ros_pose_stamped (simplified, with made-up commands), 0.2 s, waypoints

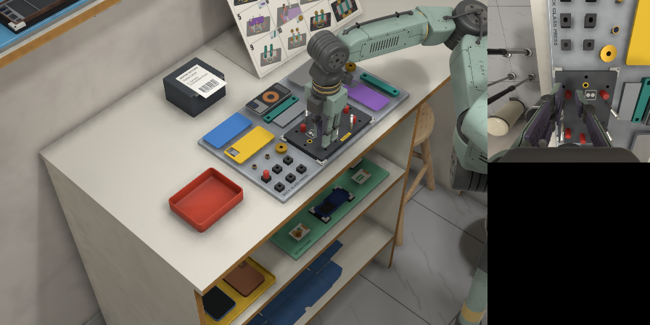R 587 54 917, 0 0 -100, 100 -1 0, 22. Base. Camera -127 984 2080, 50 -46 -73, -72 -69 -5
pose: {position: {x: 0.5870, y: 0.0539, z: 0.9166}, orientation: {x: 0.711, y: 0.703, z: 0.000, w: 0.003}}
gripper: {position: 0.0220}
base: {forward: 0.0000, left: 0.0000, turn_left: 0.000}

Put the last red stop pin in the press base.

pose: {position: {x: 0.5940, y: 0.0850, z: 0.9306}, orientation: {x: 0.711, y: 0.703, z: -0.001, w: 0.002}}
gripper: {position: 0.0251}
